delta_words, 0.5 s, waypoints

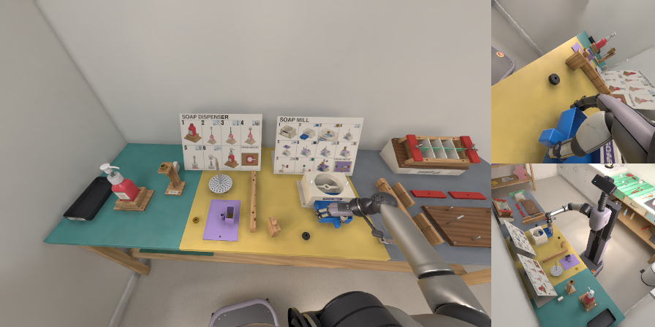R 339 634 300, 2 100 9, -96 0 26, 69, tips 14 -1 105, 20 79 105, 5 82 106, -9 36 47. Base. Head -12 46. Camera 683, 0 72 70, 100 0 0

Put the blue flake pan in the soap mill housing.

R right 1 down 2 away 28 tipaway 0 open 1t500498500i500502500m500502500r500500500 B500500499
